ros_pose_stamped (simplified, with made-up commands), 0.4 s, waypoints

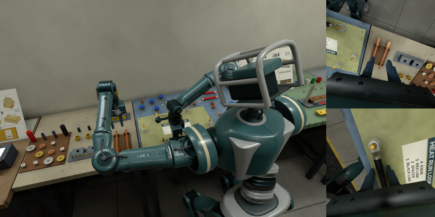R 297 184 49, 0 0 -100, 98 -20 0, 33. L 375 453 191, 0 -1 -100, 8 100 -1, 33. Base. Camera -362 482 822, 74 -27 -62, -38 -92 -6
right_pose: {position: {x: 0.2968, y: 0.1841, z: 0.0486}, orientation: {x: 0.776, y: 0.631, z: -0.001, w: 0.001}}
right_gripper: {position: 0.0329}
left_pose: {position: {x: 0.3752, y: 0.4532, z: 0.1908}, orientation: {x: 0.042, y: 0.999, z: -0.005, w: 0.002}}
left_gripper: {position: 0.0326}
base: {forward: 0.0000, left: 0.0000, turn_left: 0.000}

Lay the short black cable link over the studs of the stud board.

right_pose: {position: {x: 0.3088, y: 0.1508, z: 0.0993}, orientation: {x: 0.776, y: 0.631, z: 0.000, w: 0.001}}
left_pose: {position: {x: 0.3884, y: 0.4263, z: 0.1816}, orientation: {x: 0.057, y: 0.998, z: -0.005, w: 0.002}}
base: {forward: -0.0001, left: 0.0000, turn_left: 0.000}
